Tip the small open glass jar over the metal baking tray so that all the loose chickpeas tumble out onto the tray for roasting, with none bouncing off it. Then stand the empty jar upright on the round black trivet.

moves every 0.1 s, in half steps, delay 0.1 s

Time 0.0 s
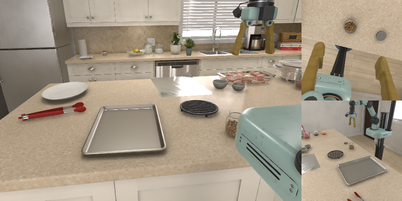C521 R581523410500600500599500512100e584467360

hold
R500504500
R500516500e500516500
R500530500e500534500
R500544500e500544500
R500554500e500544500
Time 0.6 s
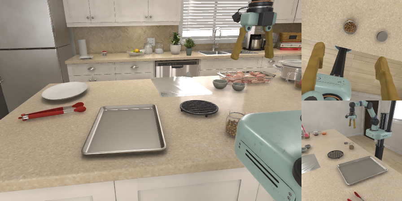C521 R581527410500600500599500512100e584470360

R500554500e500544500
R500548500e500544500
R500540500e500542500
R500540500e500542500
R500540500e500542500
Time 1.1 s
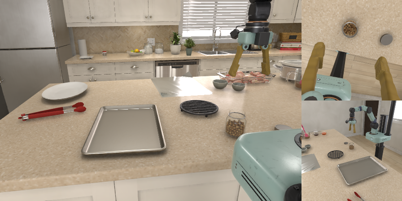C521 R581540410500600500599500512100e584482360

R500542500e500542500
R500538500e500542500
R502530499e500542500
R502516499e500528500
R500504500
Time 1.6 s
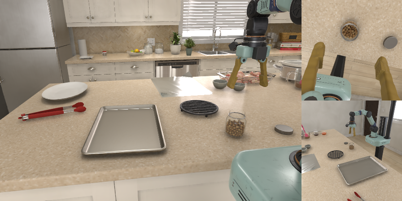C521 R581550410500600500599500512100e584493359

hold
hold
hold
R496508498505510494500
R490516497512524489500
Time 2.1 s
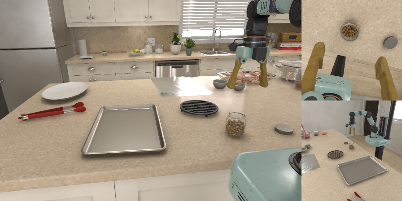C521 R581550410501600500599499512100e584494360

R487522495518536484500
R484526494523544481500
R481530494529548482500
R481530494533550484500
R481530491535550487500
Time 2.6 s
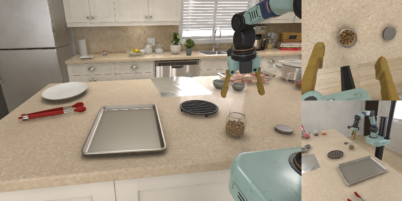C521 R577557409520597517595485474100e580491352

R481528491537548491500
R483528493540544494500
R484526494539540497500
R487520495532530500500
R489514495523520501500
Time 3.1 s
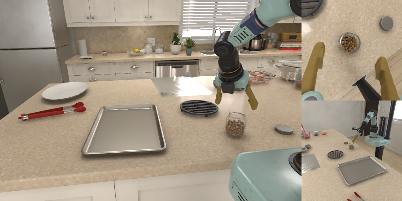C521 R572564407538585537576494436100e575490348

R496508498511512502500
R500502500504504502500
hold
hold
hold
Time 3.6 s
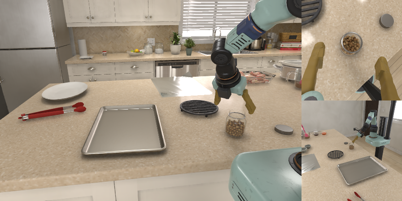C521 R571565407540582541572500430100e573490348

R506518505505502494500
R512536514510502490500
R517550520515500487500
R521556522516500484500
R523558523516500484500
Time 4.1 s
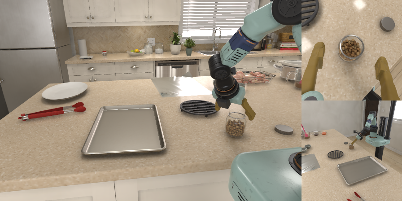C521 R574573410547575547571500430100e570493352

R522556524514500488500
R519546520511498492500
R516536516508498494500
R513526511505500497500
R510520510503500498500
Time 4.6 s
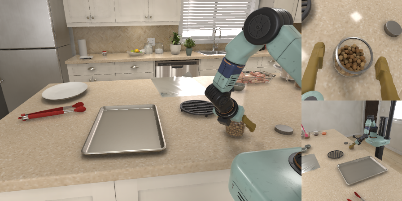C521 R579586415553565554571500430100e563502363

R506510505
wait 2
R500500500500500500460
R500500500500500500460
R500500500500500500460
hold
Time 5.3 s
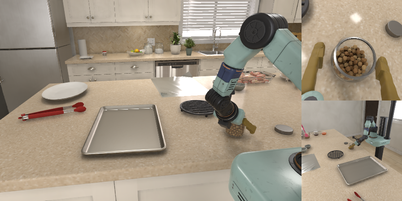C521 R580587416554564555571500430100e562504365

hold
R500500500500500500460
R500500500500500500460
R500500500500500500490
R500496500500500500490
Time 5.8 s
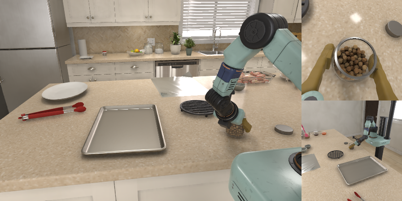C521 R580587416554564555571500430068e562504365

R500478500500500500490
R503458500
R502450499
R502454499
R500470500
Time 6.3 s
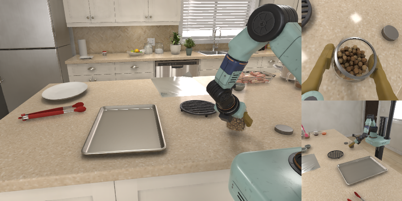C521 R580581416553565554571500430068e565500361

hold
hold
hold
hold
hold
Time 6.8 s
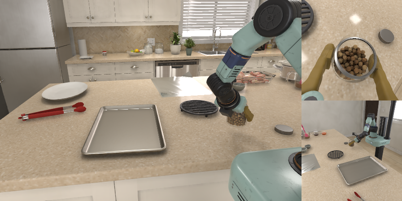C521 R580577416554564554571500430068e566498359

R496498501500498500500
R476494512498486501500
R454490525496470501500
R427484535493454500500
R406482540492440499500
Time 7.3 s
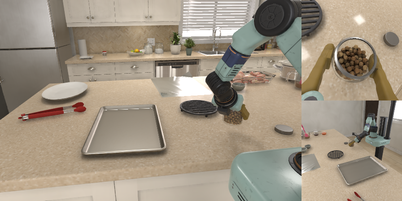C521 R575576419548565559578499437068e566498359

R392482538491432494500
R386484532490430493500
R381484526493430490500
R381486519495428489500
R378490508497428485500
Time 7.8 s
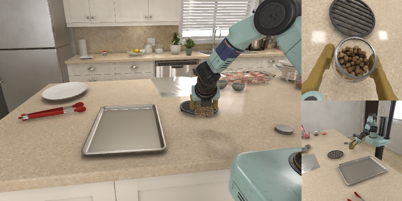C521 R548572428514569571599490491068e564498357

R378492501498428484500
R378496494503430483500
R379498488504430482500
R382498479507430483500
R384498472509430481500
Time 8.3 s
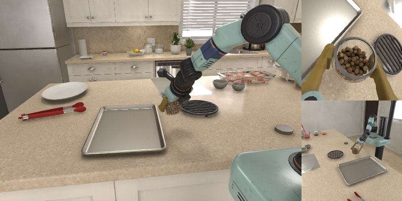C521 R516571429481571568583474550067e558502358

R390500466513432481500
R395500462516432481500
R398500457516432481500
R403502454519432482500
R409502452522434482500
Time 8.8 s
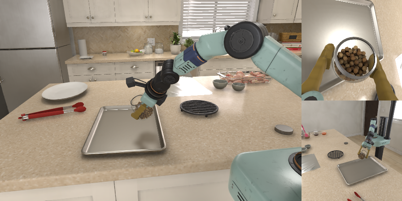C521 R488572421456570556534455583067e550509359

R415502453526434481500
R420504454529436482500
R429504459532438482500
R447506474536442482500
R462506488543446481500
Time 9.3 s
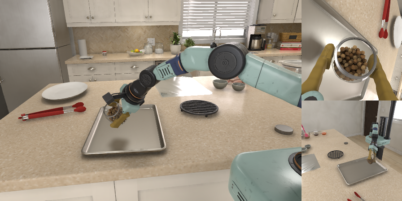C521 R466573410440568542476435572067e543520358

R476506500549450482500
R483508507549454482500
R490508510550458484500
R493506510550460484500
R496504508548466485500
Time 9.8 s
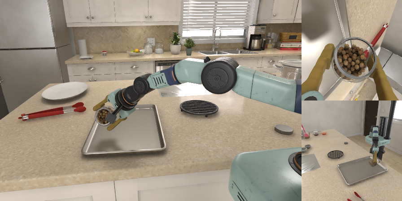C521 R459576409433562541441422522067e540527359

R497502507545470488500
R499500508542472490500
R501498512540476491500
R505496514539480492500
R509496516537484493500
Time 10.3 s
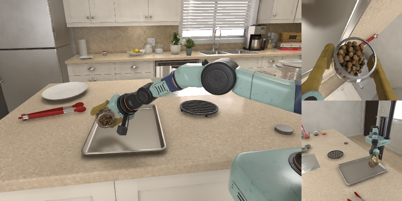C521 R458576412428552546433431474067e540527360

R512496521535488494500
R516494526535490494500
R518494529534492496500
R519494530534494496500
R520496532532498500500
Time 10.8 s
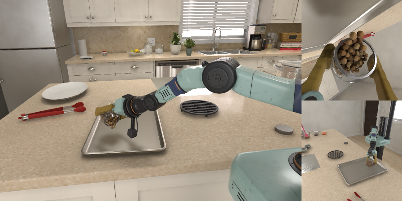C521 R461576418425541552434448445067e542527361

R523494535531500502500
R525492539530502504500
R530490542528504505500
R534490544526506506500
R535488546525508507500
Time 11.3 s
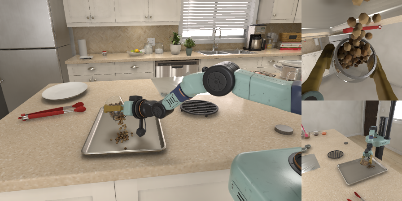C521 R467574427424524561435464433067e544530365

R534488544523510508500
R535486542521510509500
R534484537521510509500
R530484532523508511500
R529482526522508514500
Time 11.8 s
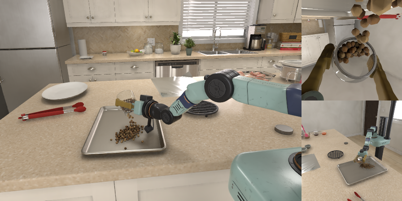C521 R476571439428505570432474432067e546536370

R526480523520508515500
R525478521520508515500
R523476518520506515500
R518476512519504513500
R516478508516504513500
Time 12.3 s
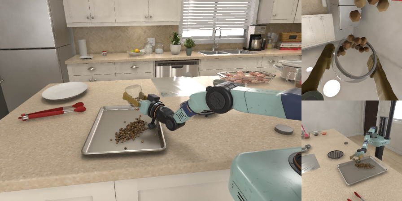C521 R482566445434482573430479431067e549545372

hold
R503494500503500505500
R500498500501500502500
hold
hold
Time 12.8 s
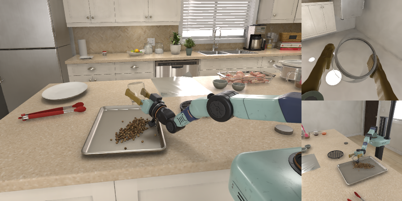C521 R484563446436472572430480431067e549550372

hold
R510498507487498506500
R524500517474498516500
R539500527459498525500
R546502534449500532500
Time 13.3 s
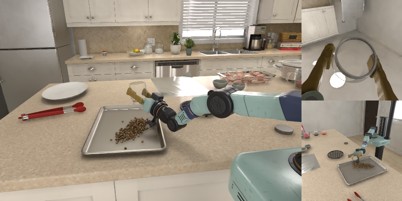C521 R486563447437476574432470433067e550547373

R553502536441502537500
R556502537439504541500
R557500535440508543500
R559502534441512545500
R559502531442514546500
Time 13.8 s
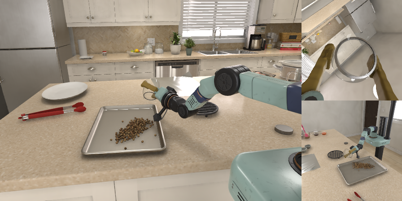C521 R500564457444496582451421463067e555533376

R560502529445516547500
R559502527446520548500
R559502527448522547500
R560502526449524549500
R561504523450528548500
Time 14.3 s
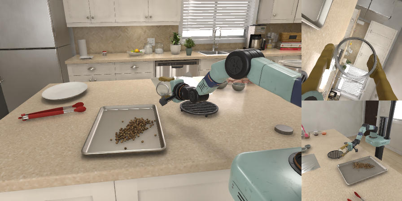C521 R515565464454517587490401514067e561523377

R559506521452530549500
R558508520454532550500
R560510519456534549500
R559512517456538549500
R559514514459540549500
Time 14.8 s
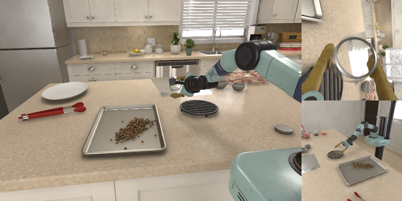C521 R531567470466536587541423549067e567519378

R561516513460542548500
R561518513462542547500
R560520511464544546500
R561524510466546546500
R559526507469546542500
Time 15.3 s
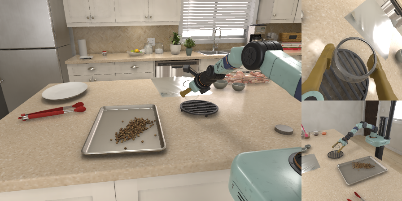C521 R546571473477554581584469544067e572520380

R548530505476538532500
R534534503483528522500
R516532501491514511500
R504526499
R502520499
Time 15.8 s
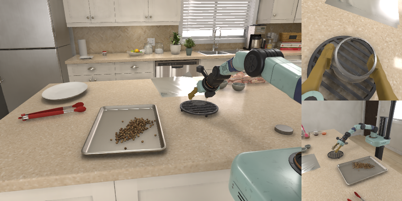C521 R557579474485564575598500520067e575525383

R502516499
R500508500
hold
hold
R500504500500502500532
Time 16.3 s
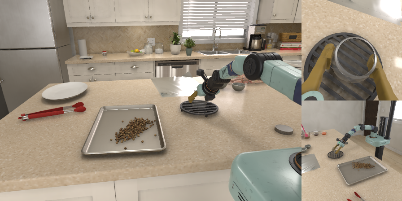C521 R557583474485564575598500520067e575527383

hold
hold
hold
hold
hold
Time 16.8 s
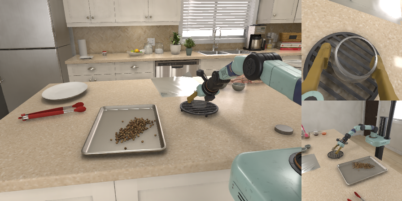C521 R557583474485564575598500519092e575527383

hold
hold
R501490492
R505472479497500500500
R508450463494500499500
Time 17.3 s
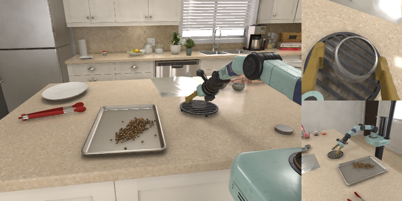C521 R557583474485564575598500519100e575526383

R511434450493500497500
R511424443492500499500
R513424442489500498500
R511434450489498498500
R508450463492498499500
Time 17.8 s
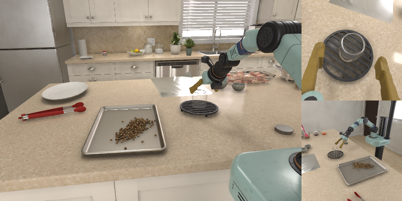C521 R559566461486569571598500519100e577506373

R505468477494500499500
hold
R500498500497500500500
hold
hold
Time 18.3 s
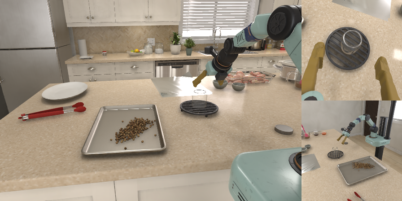C521 R560559456486572568598500520100e578501368

hold
hold
hold
hold
hold
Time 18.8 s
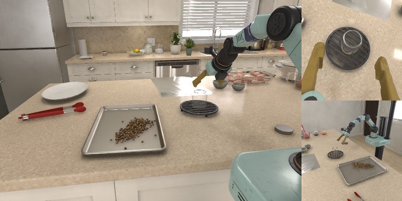C521 R560559456486572568598500520100e578501368

hold
hold
hold
hold
hold
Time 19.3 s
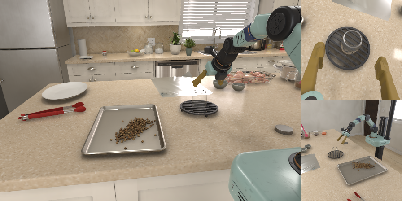C521 R560559456486572568598500520100e578501368

done
